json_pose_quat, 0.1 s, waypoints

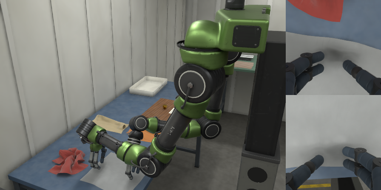R 388 75 897, 0 -1 -100, 2 -100 1, 31, tips 0 -25 146, 12 23 147, -12 23 146. L 575 73 895, 0 1 -100, 3 -100 -1, 30, tips 0 25 146, 12 -23 147, -12 -23 147. Base. Camera -71 959 1690, 39 -84 -38, -91 -41 -1
{"right": {"position": [0.388, 0.075, 0.897], "rotation": [0.006, 1.000, 0.012, 0.002], "gripper": 0.031, "thumb": [0.000, -0.025, 0.146], "index": [0.012, 0.023, 0.147], "middle": [-0.012, 0.023, 0.146]}, "left": {"position": [0.575, 0.073, 0.895], "rotation": [0.007, -1.000, -0.014, 0.000], "gripper": 0.030, "thumb": [0.000, 0.025, 0.146], "index": [0.012, -0.023, 0.147], "middle": [-0.012, -0.023, 0.147]}, "base": [0.000, 0.000, 0.000]}

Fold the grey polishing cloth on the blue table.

{"right": {"position": [0.388, 0.075, 0.900], "rotation": [0.006, 1.000, 0.010, 0.001], "gripper": 0.043, "thumb": [0.000, -0.031, 0.146], "index": [0.012, 0.029, 0.147], "middle": [-0.012, 0.029, 0.146]}, "left": {"position": [0.575, 0.070, 0.898], "rotation": [0.005, -1.000, -0.010, 0.001], "gripper": 0.042, "thumb": [0.000, 0.031, 0.146], "index": [0.012, -0.030, 0.147], "middle": [-0.012, -0.029, 0.147]}}
